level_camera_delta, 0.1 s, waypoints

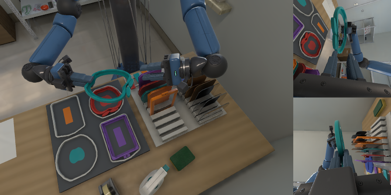R -207 463 327, 98 -1 -20, -3 98 -21, 11. L -7 435 344, -96 28 11, -21 -89 41, 26. Base. Camera 741, 0 87 49, 100 0 0

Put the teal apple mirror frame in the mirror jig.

R470550434528533520489 L523515491479517461500 B500500500
